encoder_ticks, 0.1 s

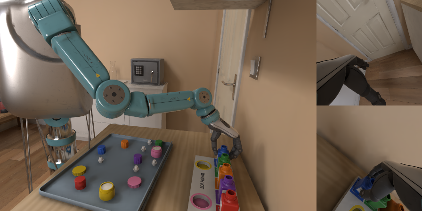R joints 31 31 -13 69 10 -63 42, 559 -458 72, 0 0 -100, 80 -60 0, 32, tips 16 22 124, 21 69 125, 4 69 125. L joints -25 51 -4 117 21 -44 35, 335 369 44, 0 0 -100, -100 0 0, 96, tips 15 12 123, 21 -106 124, 4 -106 125. Torso joints 382. Base. Camera 111 -915 419, 37 89 -28, 93 -38 2
2398,2403,1899,2834,2160,1328,2528,32,16,22,124,21,69,125,4,69,125,1768,2634,1999,3381,2287,1543,2443,96,15,12,123,21,-106,124,4,-106,125,382,0,0,2048

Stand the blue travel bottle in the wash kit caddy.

2398,2403,1899,2836,2160,1326,2527,36,16,20,124,21,71,125,4,71,125,1768,2634,1999,3381,2287,1543,2443,96,15,12,123,21,-106,124,4,-106,125,382,0,0,2048
